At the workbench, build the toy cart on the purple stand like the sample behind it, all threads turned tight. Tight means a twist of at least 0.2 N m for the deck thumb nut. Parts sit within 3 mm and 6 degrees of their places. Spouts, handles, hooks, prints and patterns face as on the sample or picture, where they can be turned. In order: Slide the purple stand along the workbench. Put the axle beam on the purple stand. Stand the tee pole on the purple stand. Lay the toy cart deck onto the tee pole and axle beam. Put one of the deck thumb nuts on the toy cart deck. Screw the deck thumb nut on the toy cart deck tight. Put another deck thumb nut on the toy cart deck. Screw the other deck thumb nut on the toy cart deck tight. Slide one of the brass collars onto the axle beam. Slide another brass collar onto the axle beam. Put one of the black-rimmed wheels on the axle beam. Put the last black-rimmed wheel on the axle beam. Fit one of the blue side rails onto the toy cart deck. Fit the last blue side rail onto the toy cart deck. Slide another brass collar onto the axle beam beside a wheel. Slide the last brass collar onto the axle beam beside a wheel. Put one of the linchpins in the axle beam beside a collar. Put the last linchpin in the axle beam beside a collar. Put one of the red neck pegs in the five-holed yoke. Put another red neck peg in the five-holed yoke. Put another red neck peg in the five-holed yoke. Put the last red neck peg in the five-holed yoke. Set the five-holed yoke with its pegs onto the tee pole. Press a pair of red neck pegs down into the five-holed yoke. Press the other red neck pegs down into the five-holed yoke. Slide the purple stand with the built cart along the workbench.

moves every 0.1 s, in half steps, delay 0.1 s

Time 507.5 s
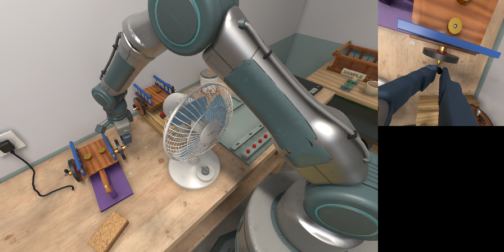C545 R428643377487598514447481583011e501521330

hold
hold
hold
R504500501
hold
hold
R502500498
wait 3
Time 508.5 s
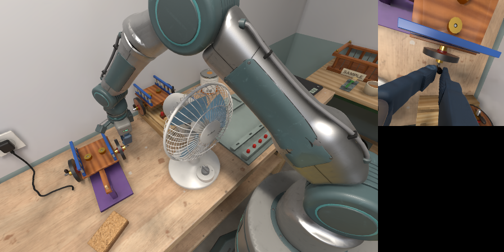C545 R428643377487598514447481583011e501521331

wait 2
R500504500502502500500
R496506501503502503500
R493508503503500503500
R495506503503500503500
R498504502502500502500
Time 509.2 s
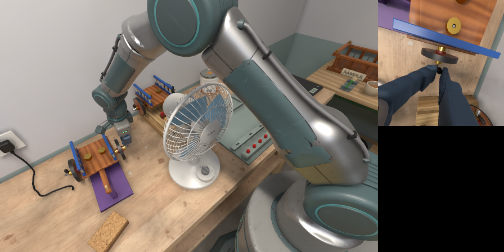C545 R427644378486598516448479583011e500521330

hold
hold
hold
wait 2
R502506498
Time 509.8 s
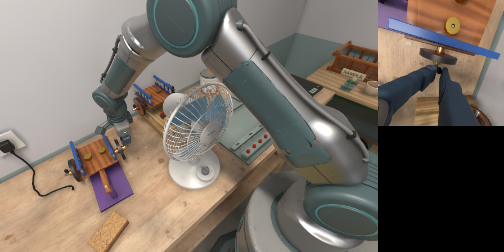C545 R427644378485597517448478583011e500522330

R502510498
R502512498
R502510500
hold
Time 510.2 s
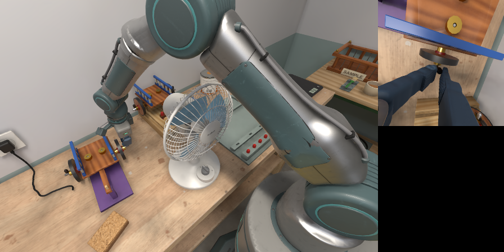C545 R427646378485597517448478583011e499522331

hold
hold
R502502498
R502506498
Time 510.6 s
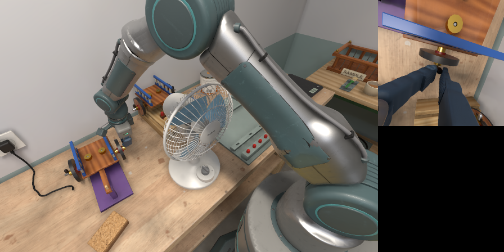C545 R427646378485597517448478583011e499523331

R502512498
R502514498
R502514498
R502510498
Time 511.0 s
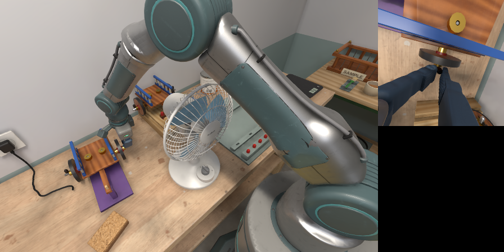C545 R427649378485597517448478583011e499524331

hold
hold
R502500500
hold
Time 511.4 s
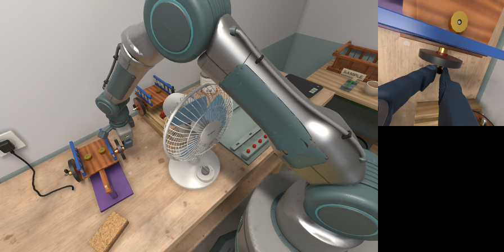C545 R427649378485597517448478583011e498524332

hold
hold
hold
hold
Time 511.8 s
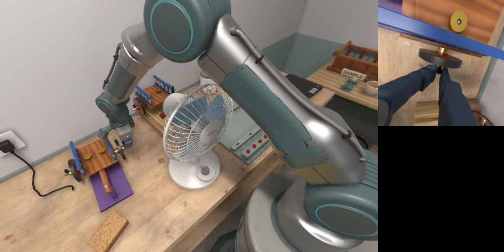C545 R427649378485597517448478583011e498524332

hold
R502500498500500500506
hold
hold
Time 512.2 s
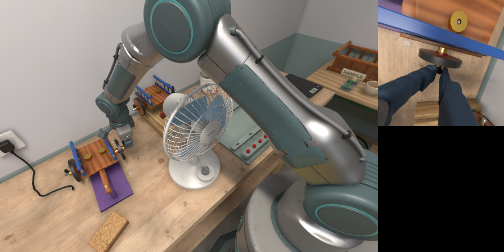C545 R427649378485597517448478583015e498524332

hold
R502496500
R502490502
R503472503
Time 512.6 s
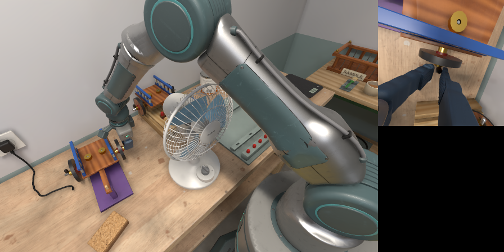C545 R427649378485597517448478583017e498524332

R505450503
R514426509502490500500
R532408522502476500500
R553402537500458500500
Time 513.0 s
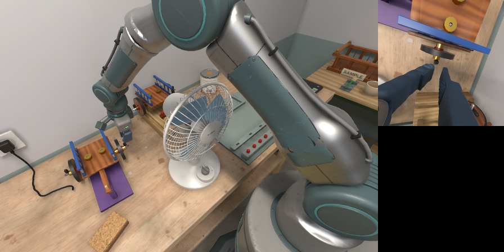C545 R428637380484597517444477580017e502519330

R569404549500444500500
R580410555500434500500
R588416555502428502500
R597426551502426502500
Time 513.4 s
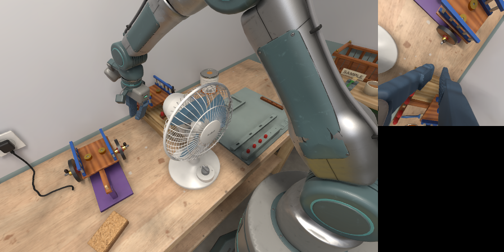C545 R443618390478597509418476551017e517508331

R607438545502424500500
R617452537500424500500
R625464529500426502500
R632474522500428502500
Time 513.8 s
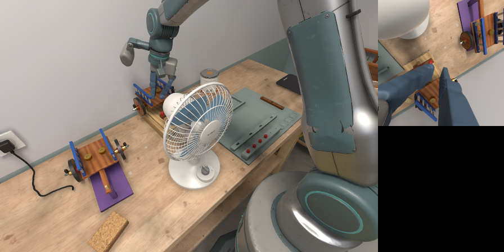C545 R462606398475597500404475509017e532502334

R636482517500430500500
R637492513500432500500
R638498507500434500500
R639504503500434500500
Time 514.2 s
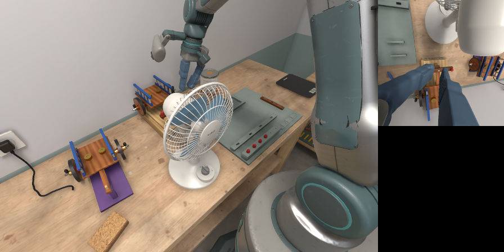C545 R492602403477596486414473456017e544499336

R639508501500434500500
R640514499498434500500
R640516497498434500500
R639522493498432498500
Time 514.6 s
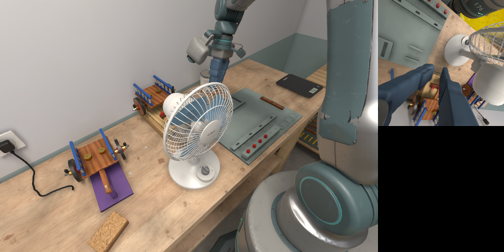C545 R520603404483596477443472423017e553498337

R638530487498430498500
R634542481498426498500
R629552474498424498500
R619566464498424498500
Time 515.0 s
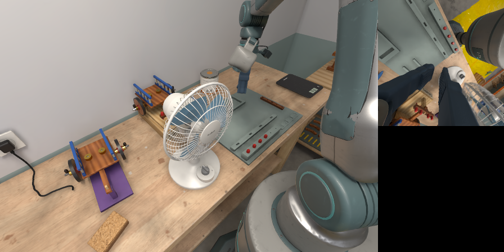C545 R545608402494596472481471406017e560498340

R605580454498424498500
R590594447498426498500
R577602442498430498500
R562602446499438496500
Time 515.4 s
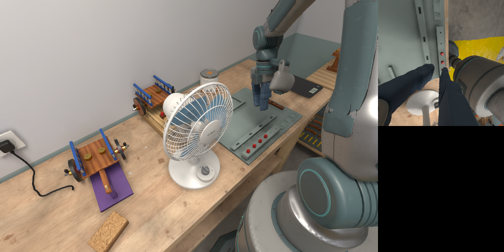C545 R569626393510595472536470412017e565499342

R547596457501450496500
R529584472500466498500
R514568485
R503550495
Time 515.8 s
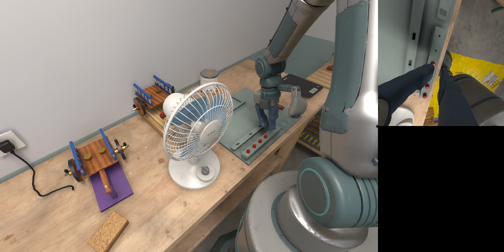C545 R577644385519595476561469427017e566503348

R500536498
R500522498
hold
hold
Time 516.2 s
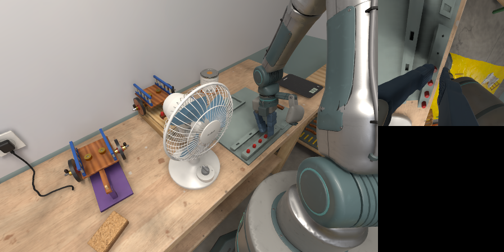C545 R577650385519595476561469427017e566507354

hold
R498502498
hold
R497504495
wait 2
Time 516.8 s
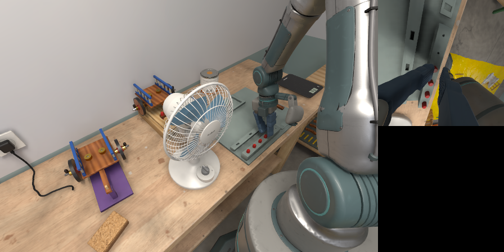C545 R577651385520595476561469427017e566507354

R500500498
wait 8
R502500498
hold
hold
hold
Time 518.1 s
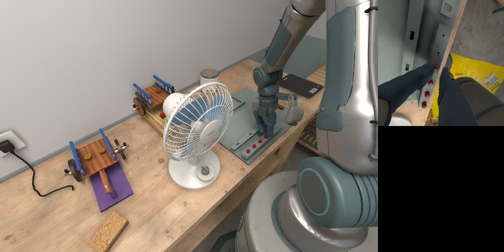C545 R577650385520595476561469427017e566507354

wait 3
R497514495
R495526495
R497532495
R498528498
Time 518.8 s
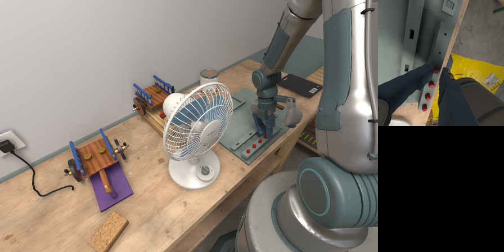C545 R577653385520595476561469427017e565508356

R500516498
hold
R501502496
hold
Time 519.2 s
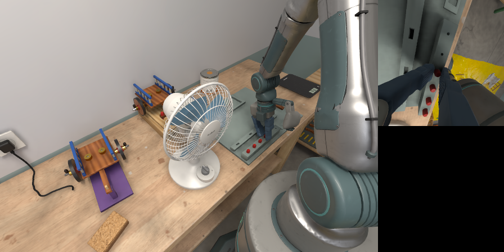C545 R576656385519595476561469427016e565511358

R501502496500500500494
hold
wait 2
R500502498
hold
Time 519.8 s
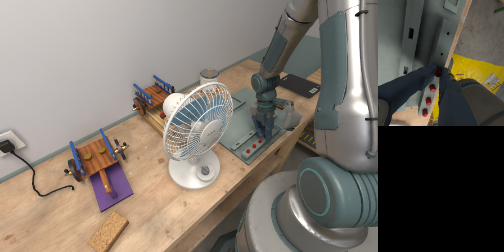C545 R576656385519595476561469427013e565511358

hold
R500488498
R500470498
R500454498
R504448501500504500500
R517450522500520500500
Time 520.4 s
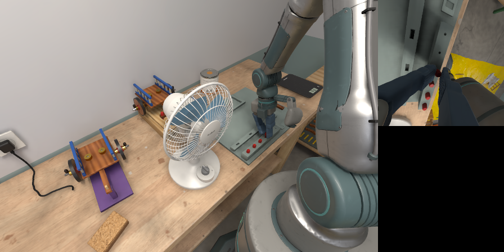C545 R576651385520595476561469427012e565507354

R534456549500542500500
R550470577500564500500
R561486592498578500500
R567496600498584500500
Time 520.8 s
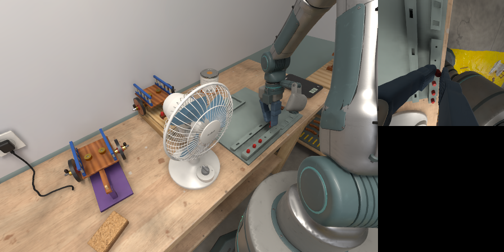C545 R582641394513595472539469413012e571507353

R569500602500584500500
R567502602500582498500
R565504601500582498500
R564506599500580500500
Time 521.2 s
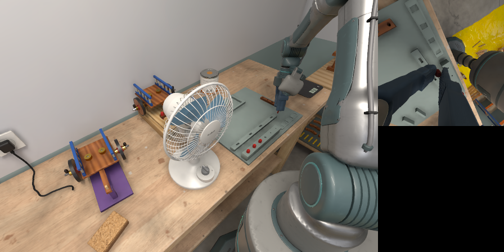C545 R594641413496595468491468406012e584519365

R563508594502576500500
R557514585502568498500
R545522572502558498500
R527538543502536500500
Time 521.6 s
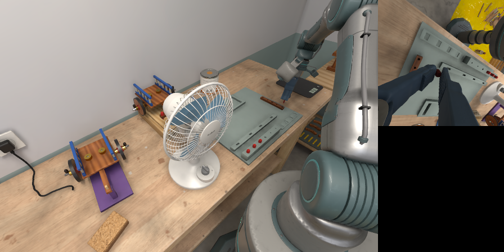C545 R609642435479594475438467429012e596534373

R511550517502514500500
R500546500502502498500
R498532498
hold
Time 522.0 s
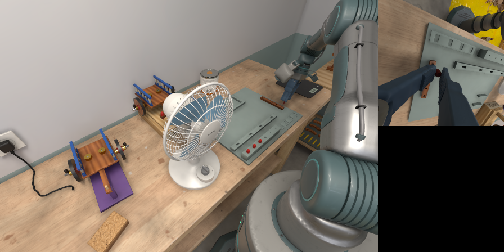C545 R612650441475594479427467440012e600543377

R498506498
hold
hold
hold
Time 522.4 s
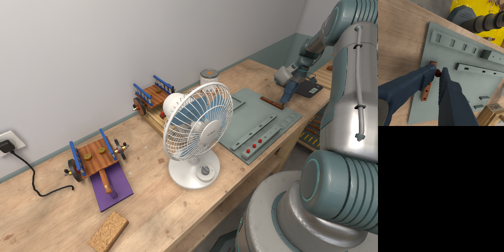C545 R612652441475595479427468439012e600544377

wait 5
R500506498498500502500
R500510498495500503500
R500510498
R498504498500500502500
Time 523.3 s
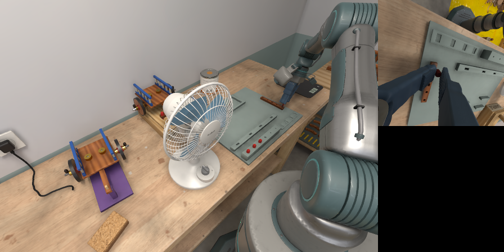C545 R612653441474594477428466440012e600546378

hold
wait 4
R500504498
R500510498
R500514498
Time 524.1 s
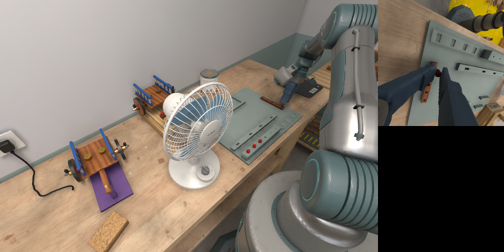C545 R612654441473594478428465440012e600547379

R500516498
R500516498
R500518498
R498514498
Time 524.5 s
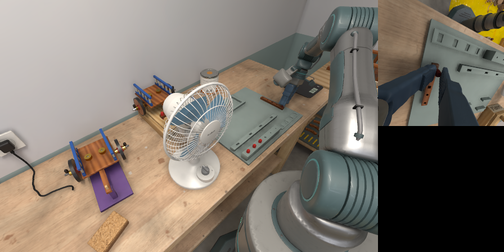C545 R612656441474594478428465440012e601548379

hold
hold
R499508496500500500505
hold
hold
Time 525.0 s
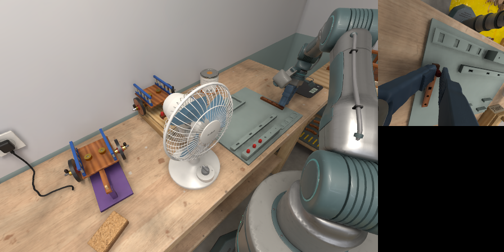C545 R612657442474594478428465440012e601549380

hold
R498494498
R498486498
R497468495
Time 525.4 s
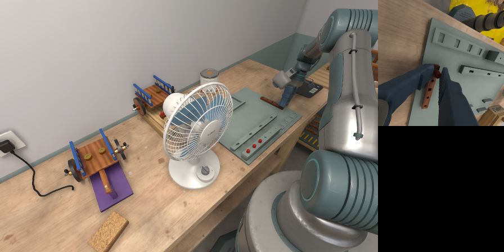C545 R612658441474594478428465440018e601549380

R497448493500498500500
R482438471500482500500
R457448435500456500500
R434462403502434498500
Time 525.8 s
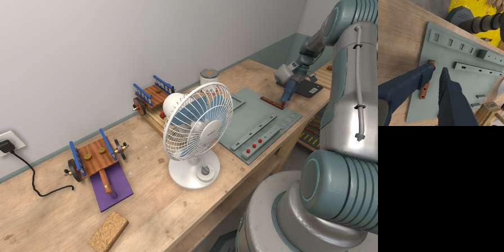C545 R611649439475594477431465437018e599542377

R427474391502424498500
R424482386500420500500
R422486384500418500500
R422486384500418500500
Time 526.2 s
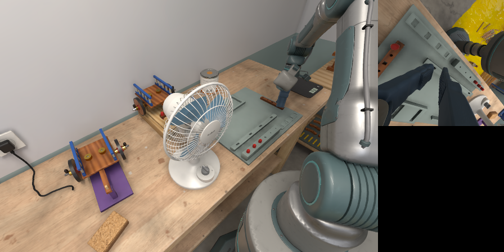C545 R599643422487595470463468413018e586522367

R424488386500420500500
R427492391500422500500
R430494396500426500500
R436500405500432502500
